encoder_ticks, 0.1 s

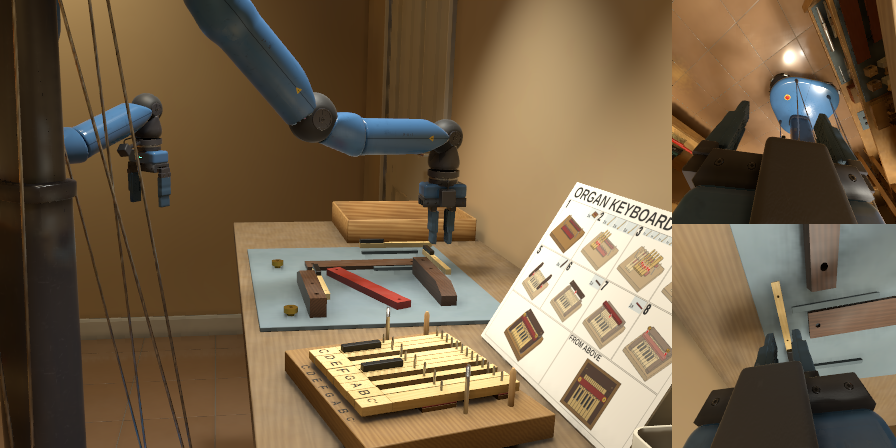R joints 28 35 54 0 -88 107, 569 -477 924, 0 0 -100, -70 71 0, 24. L joints 0 -13 123 0 -109 0, 345 216 956, 0 0 -100, 0 -100 0, 94. Torso joints 806. Base. Camera -878 -1205 1300, 80 56 -21, 58 -82 2
2368,2444,2658,2047,1043,3270,24,2049,1897,3444,2048,803,2047,94,806,0,0,2048

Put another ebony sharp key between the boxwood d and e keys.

2365,2452,2614,2047,1079,3272,24,2049,1897,3443,2048,803,2047,94,806,0,0,2048
